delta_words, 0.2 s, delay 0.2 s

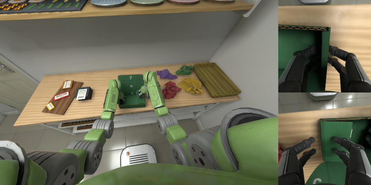R 48 705 442, -11 99 3, -99 -11 -6, 46, tips 18 -33 146, 18 29 146, -18 31 147, -18 -33 146. L -180 781 429, 0 100 0, -100 0 -8, 2, tips 18 9 144, 18 -10 143, -18 -10 144, -18 8 144. Base. Camera 1660, 0 83 56, 100 0 0

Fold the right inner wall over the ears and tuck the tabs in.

R left 17 down 42 near 1 tipnear 2 tipright 6 open 7i500506501m500502500r500500500 L right 1 up 1 tipaway 0 close 2t500475484i500537473m500536474r500464474 B500500500
